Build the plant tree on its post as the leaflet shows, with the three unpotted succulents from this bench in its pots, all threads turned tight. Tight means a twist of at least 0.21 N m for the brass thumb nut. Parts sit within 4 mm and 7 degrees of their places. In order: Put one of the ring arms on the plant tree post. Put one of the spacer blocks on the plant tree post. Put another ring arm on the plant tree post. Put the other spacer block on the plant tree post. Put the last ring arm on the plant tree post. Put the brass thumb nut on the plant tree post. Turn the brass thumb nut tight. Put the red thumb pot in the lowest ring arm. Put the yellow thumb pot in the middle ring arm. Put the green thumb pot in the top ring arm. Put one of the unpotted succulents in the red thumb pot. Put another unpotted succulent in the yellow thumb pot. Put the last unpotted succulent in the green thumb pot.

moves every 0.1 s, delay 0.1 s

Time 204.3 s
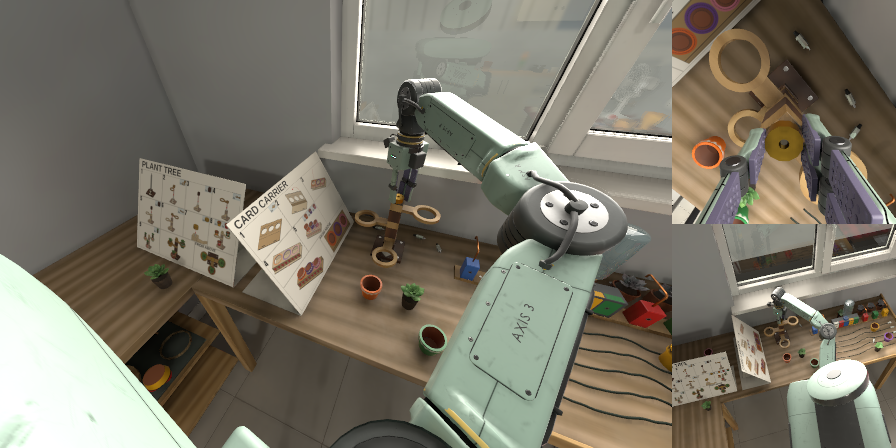C539 R544590387500600500593500537030e568550302

R500500500500560500500
R500500500500560500500
R500500500500561500500
R500500500500560500500
R500500500500559500500
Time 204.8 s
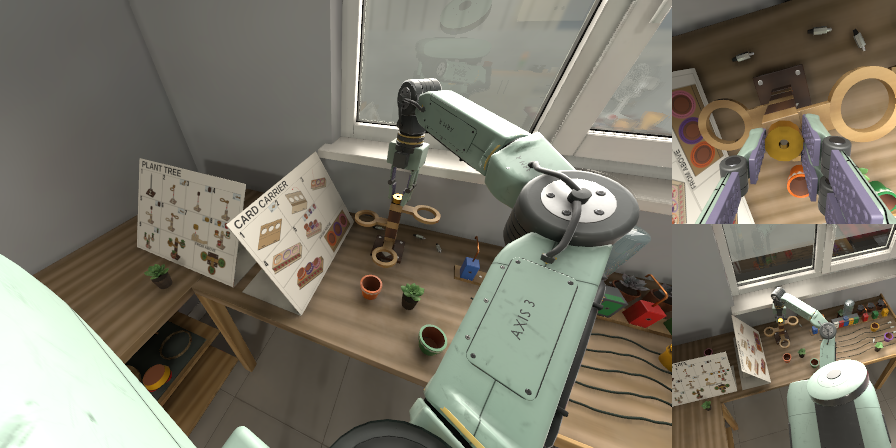C539 R544590387500600500574500433030e567545301

R500500500500560500500e500500500
R500500500500559500500
R500500500500561500500e499498499
R500500500500561500500e501502500
R500500500500560500500
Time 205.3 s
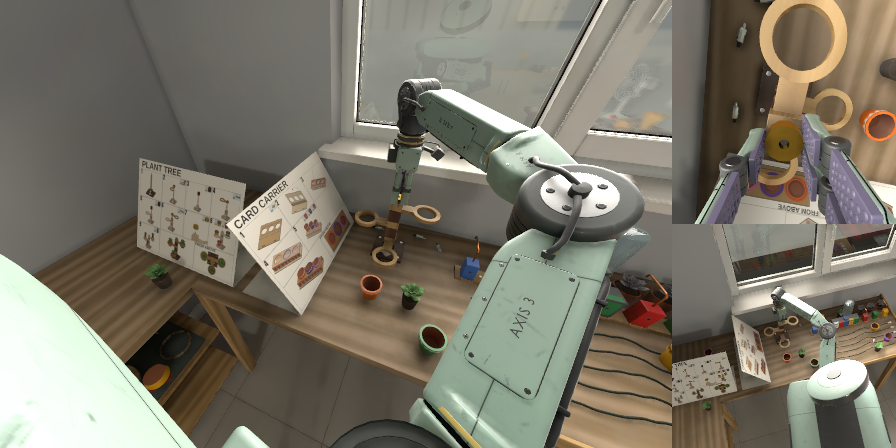C539 R545590387500600500474500403030e566543300

R500500500500557500500
R500500500500535500500
R500500500500513500500
hold
hold
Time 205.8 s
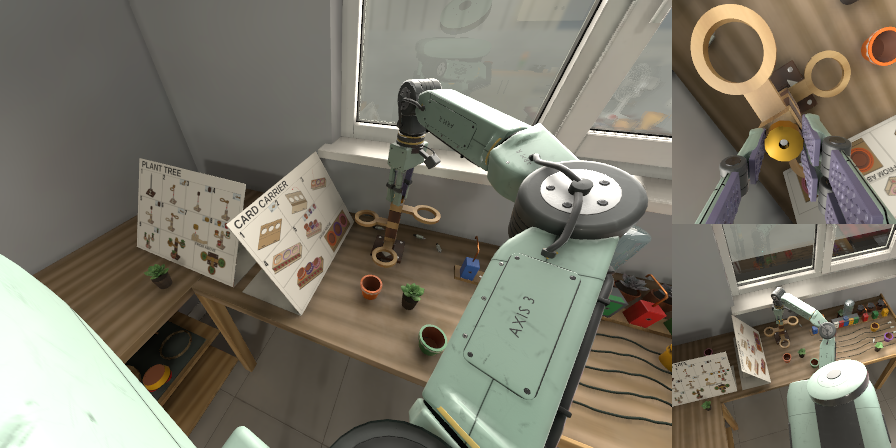C539 R544590386500600500421500439030e566542300

R500500500500500500512
hold
hold
hold
R500500500500496500500
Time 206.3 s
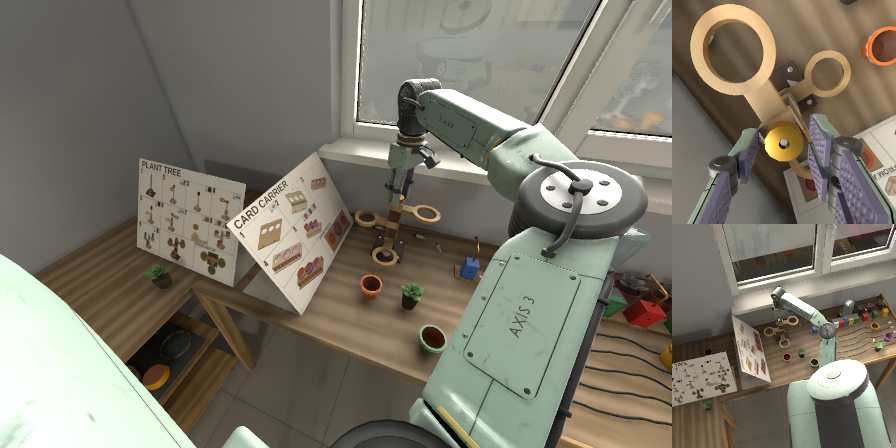C539 R544590386500600500420500439043e566542300

R500500500500475500500
R500500500500453500500
R501500500500442500500
R500500500500441500500
R500500500500440500500
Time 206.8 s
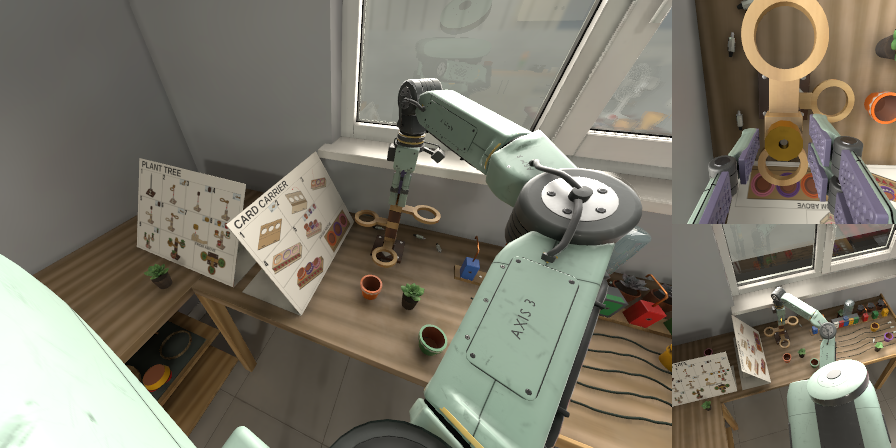C539 R545590386500600500476500403043e567545300

R500500500500440500500
R500500500500441500500
R500500500500441500500
R499500500500440500500
R500501500500439500500
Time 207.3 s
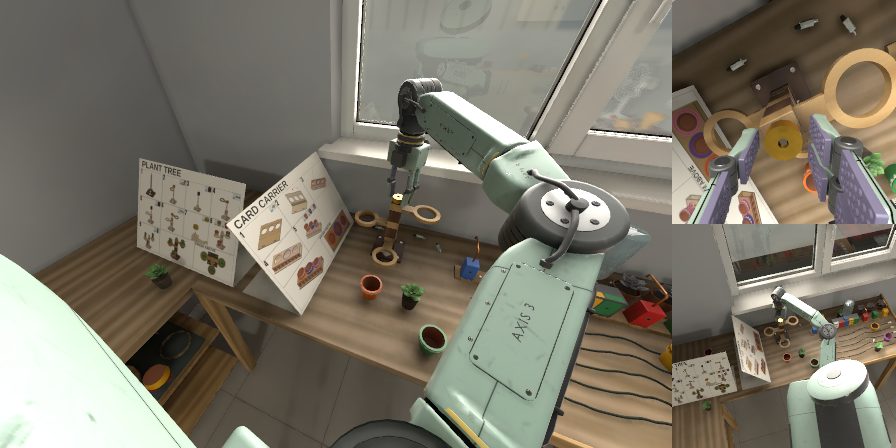C539 R545589386500600500577500436043e568549302

R500500500500440500500
R500500500500441500500
R500500500500440500500
R500501500500440500500
R500500500500440500500
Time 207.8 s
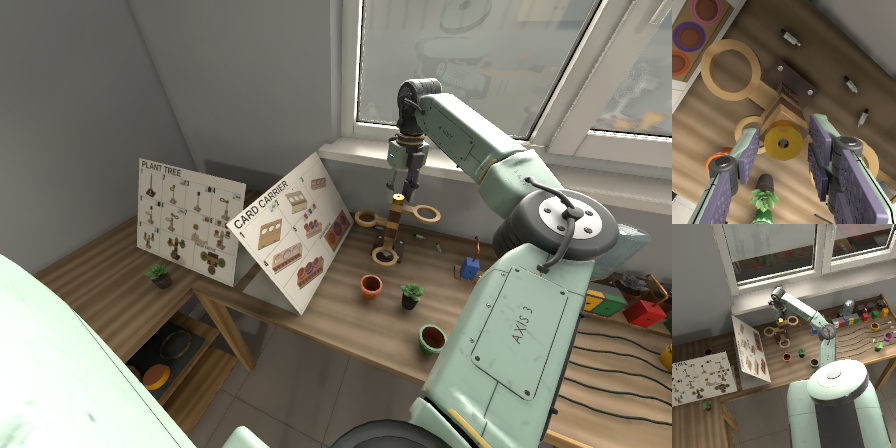C539 R545590386500600500592500540043e569553303

R500500500500440500500
R500500500500440500500
R500500500500440500500
R500500500500441500500e500500500
R500500500500439500500
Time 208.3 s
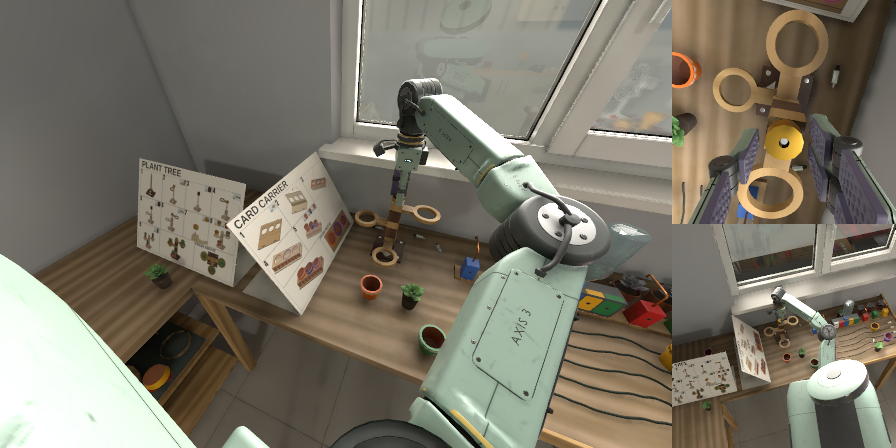C539 R545590386500600500506500600043e569555304

R500500500500439500500
R500500500500440500500
R500500500500440500500
R500500500500440500500
R500500500500440499500
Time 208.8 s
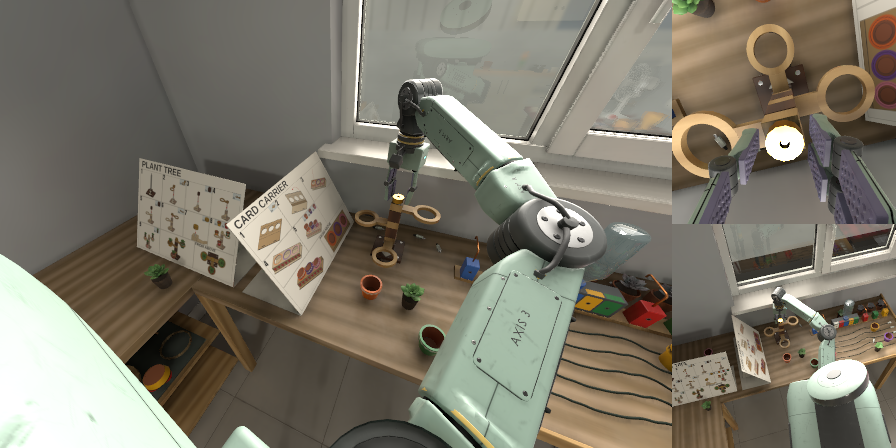C539 R545590386500600500413500550043e569557304

R500500500500443499478
R499500500500465500500
R500500500500487500500
hold
hold
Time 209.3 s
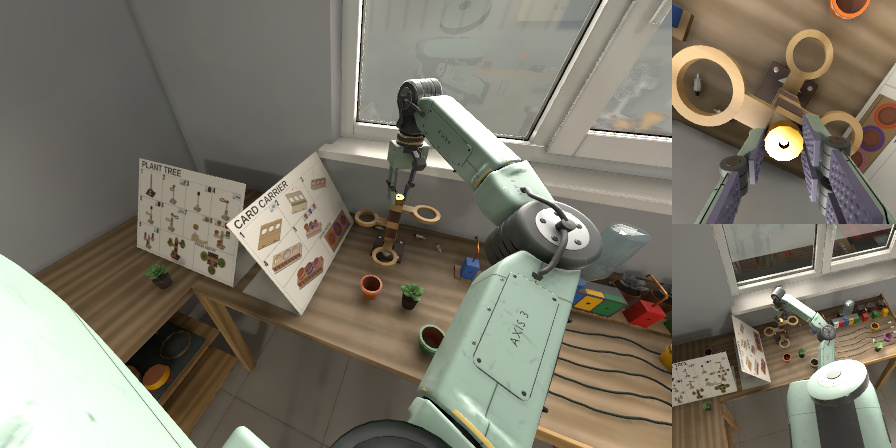C539 R544590386500600500401500487031e569558305

hold
hold
hold
R500500500500525500500
R500500500500549500500
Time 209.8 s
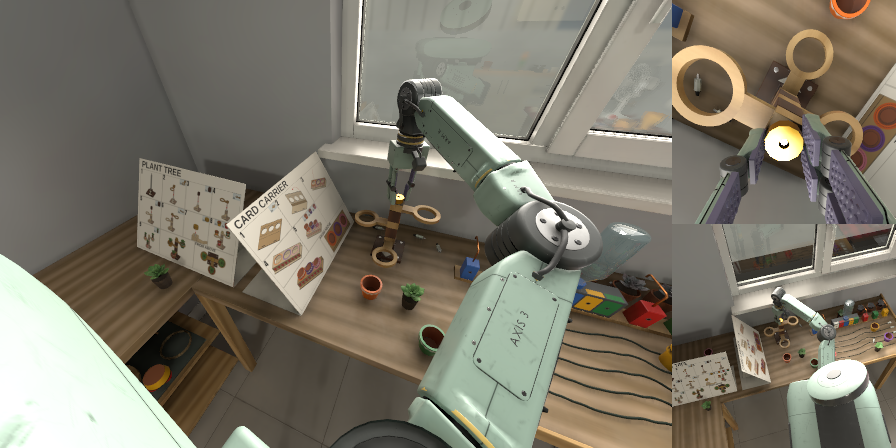C539 R545590386500600500400500491030e570558304

R500501500500558500500
R500501500500559500500
R500501500500559500500
R500501500500560500500
R501501500500560500500
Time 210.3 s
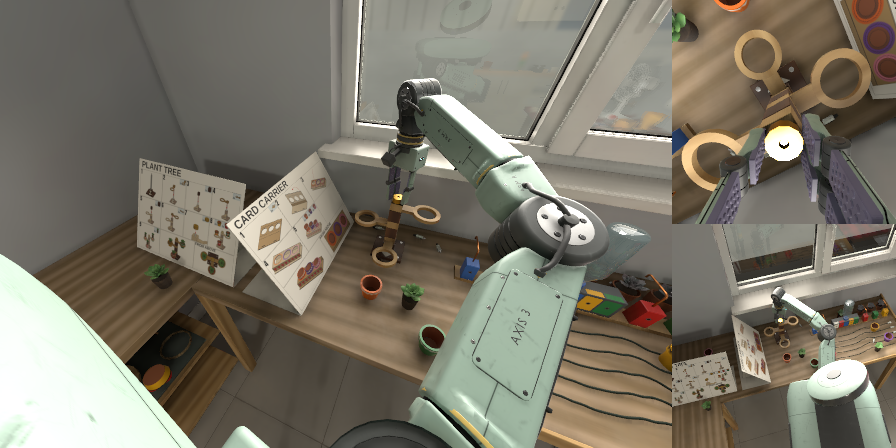C539 R544590386500600500445500584030e569556304

R501501500500560500500
R501501500500560500500
R500501500500560500500
R500501500500561500500
R501501500500560500500
